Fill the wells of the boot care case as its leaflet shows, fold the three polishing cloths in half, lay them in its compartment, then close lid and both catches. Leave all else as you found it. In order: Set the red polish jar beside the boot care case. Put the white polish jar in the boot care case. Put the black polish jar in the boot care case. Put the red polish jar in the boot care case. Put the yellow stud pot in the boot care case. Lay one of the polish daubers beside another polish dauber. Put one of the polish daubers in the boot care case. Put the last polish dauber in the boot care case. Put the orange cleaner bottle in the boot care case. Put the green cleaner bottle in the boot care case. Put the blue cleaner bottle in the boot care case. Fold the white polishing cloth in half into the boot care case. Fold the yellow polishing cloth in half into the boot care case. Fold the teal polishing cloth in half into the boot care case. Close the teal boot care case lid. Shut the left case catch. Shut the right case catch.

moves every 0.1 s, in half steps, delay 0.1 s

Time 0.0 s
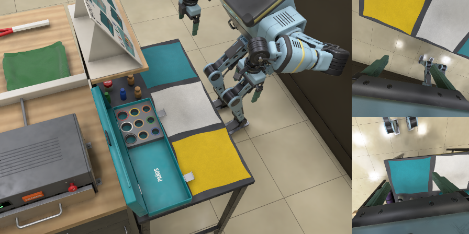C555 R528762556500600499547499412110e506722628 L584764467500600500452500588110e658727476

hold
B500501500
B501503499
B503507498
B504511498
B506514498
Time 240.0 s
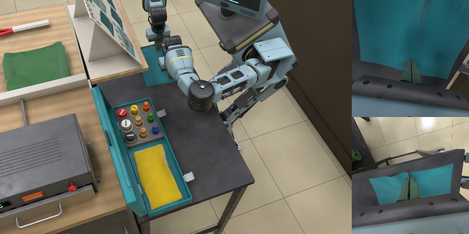C555 R494817573500600499594501534002e484756649 L512817527500600500594500534000e539759454

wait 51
L499496498
L499490498500500500515
L497486500
L497488502500500500530
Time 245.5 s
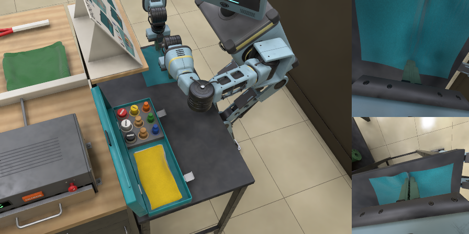C555 R494817573500600499594500534002e484756649 L512816527500600500594500534012e539758454

L497492502e498488507
L498496501
hold
L500500500500500500515
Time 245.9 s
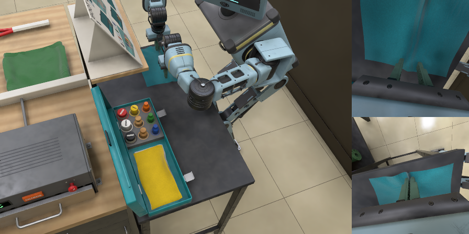C555 R494817573500600499594501534002e484756649 L512814527500600500594500534035e539756455

L500502500
L500504500
L500508500
L500508500
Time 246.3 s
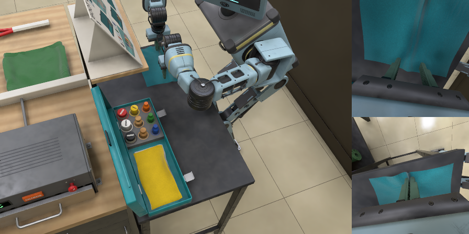C555 R494817573500600499594500534002e484756649 L512815527500600500594500534050e539756455

L500510500
L500512500
L500510500
L498508501
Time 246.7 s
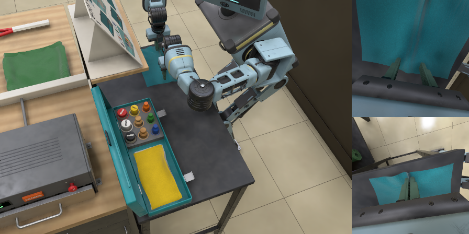C555 R494817573500600499594500534002e484756649 L512817527500600500594500534050e539758455

hold
hold
L500506500500500500494
hold
hold
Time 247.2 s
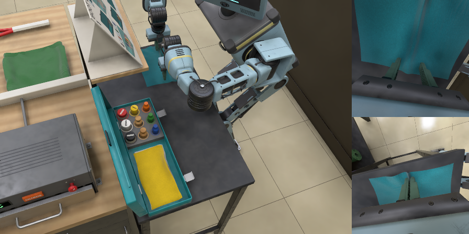C555 R494817573500600499594501534002e484756649 L512817527500600500594500534045e539758455

L497506500
L497506500500500500495
hold
hold
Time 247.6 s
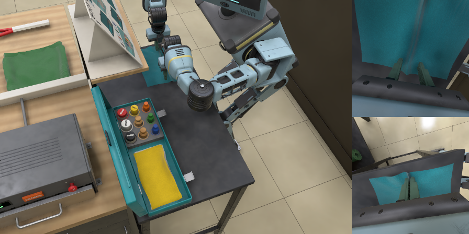C555 R494817573500600499594501534002e484756649 L512817527500600500594500534040e539758455

hold
L499506498500500500495
hold
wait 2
L500506500500500500495
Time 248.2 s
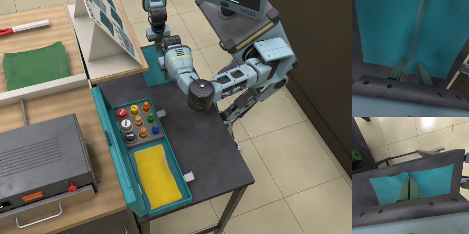C555 R494817573500600499594501534002e484756649 L512817527500600500594500534035e539758455

hold
hold
hold
L499506498500500500495
hold
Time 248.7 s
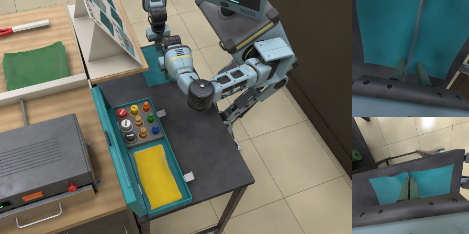C555 R494817573500600499594501534002e484756649 L512817527500600500594500534027e539758455

hold
hold
L500506500500500500495
hold
hold
